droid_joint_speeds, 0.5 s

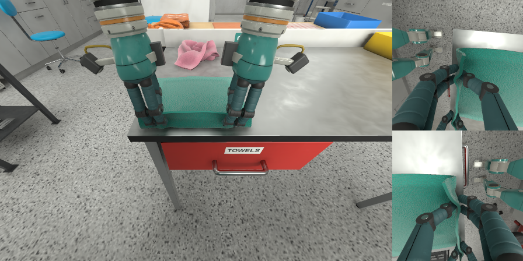R joints 108 40 -117 102 109 -45 -111, 404 -75 840, -9 10 -99, -100 1 9, 0, tips 0 -9 146, 12 9 148, -12 8 149. L joints 108 41 -118 101 111 -44 -112, 403 81 840, -10 -11 -99, 99 3 -11, 0, tips 0 8 146, 12 -6 148, -12 -6 148. Torso joints 483. Base. Head 0 48. Camera 187 0 1036, 67 0 -74, 0 -100 0

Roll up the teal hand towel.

[-0.37, -0.20, 0.31, -0.91, 0.73, -0.84, -0.75, 1.00, 0.000, 0.000, 0.000, 0.000, 0.000, 0.000, 0.000, 0.000, 0.000, -0.35, -0.21, 0.28, -0.90, 0.73, -0.83, -0.74, 1.00, 0.000, 0.000, 0.000, 0.000, 0.000, 0.000, 0.000, 0.000, 0.000, 0.001, 0.000, 0.000, 0.000, 0.00, 0.00]
